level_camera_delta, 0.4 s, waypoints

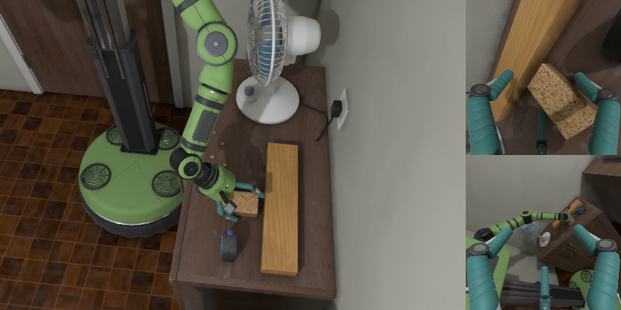R -516 514 491, 98 19 -3, -9 32 -94, 102. L 74 952 460, 68 73 -7, -45 34 -83, 102. Camera 985, 3 84 54, 100 -4 0

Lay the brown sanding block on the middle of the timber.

R500500500500500500501 L501501499500500500457
